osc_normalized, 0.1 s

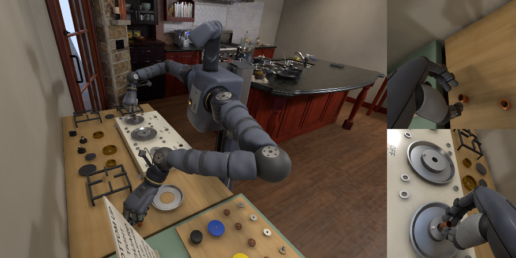R 400 -280 97, 0 0 -100, 31 95 1, 6, tips 15 34 124, 24 55 126, 5 55 125, -10 43 56, -22 41 51. L 444 404 52, 0 0 -100, -89 -45 0, 28, tips 15 -25 124, 23 -68 125, 6 -68 125, -10 -41 65, -22 -39 59. Base. Camera 438 860 645, -31 -81 -50, -94 32 5

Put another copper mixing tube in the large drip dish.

[0.000, 0.001, -0.018, 0.000, 0.000, 0.000, 1.00, 0.000, 0.000, 0.000, 0.000, 0.000, 0.000, 0.000, 0.000, 0.000, 0.000, 0.000, 0.000, 0.000, 0.000, 0.000, 0.000, 0.000, -0.038, 0.000, 0.000, 0.000, 0.42, 0.000, 0.000, 0.000, 0.000, 0.000, 0.000, 0.000, 0.000, 0.000, 0.000, 0.000, 0.000, 0.000, 0.000, 0.000, 0.000, 0.000, 0.000]
